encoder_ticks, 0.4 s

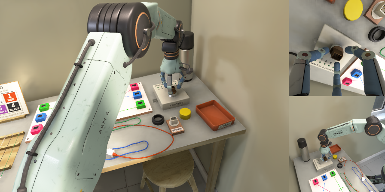R joints -4 40 63 -1 65 -126, 605 48 78, -1 1 -100, -65 76 1, 47, tips 0 -31 147, 27 16 147, -28 16 147. Torso joints 153. Base. Camera -18 -203 554, 67 43 -60, 46 -88 -12
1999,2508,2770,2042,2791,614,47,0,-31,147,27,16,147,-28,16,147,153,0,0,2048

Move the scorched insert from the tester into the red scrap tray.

1999,2510,2773,2041,2785,613,20,0,-17,147,17,10,147,-17,10,147,153,0,0,2048
